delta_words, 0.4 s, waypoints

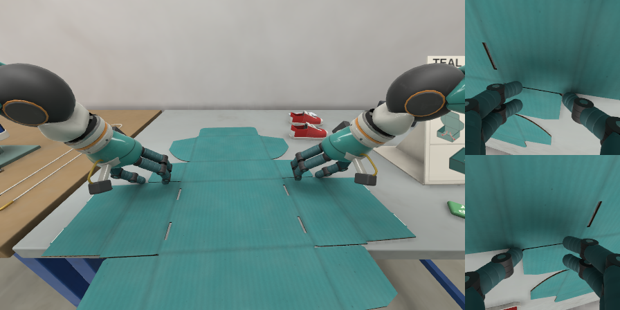R 187 255 333, -28 87 41, -96 -23 -17, 46, tips 0 -32 146, 12 31 147, -12 31 147. L -187 255 315, 22 88 43, -97 23 3, 45, tips 0 32 146, 12 -31 146, -12 -31 146. Base. Head 0 32. Camera 1060, 0 52 85, 100 0 0

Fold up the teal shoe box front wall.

R right 3 down 4 near 46 tipnear 1 cw 3 open 1t500499500i500500500m500500500 L right 2 down 3 near 32 cw 3 open 4t500504500i500500500m500500500 B500500500
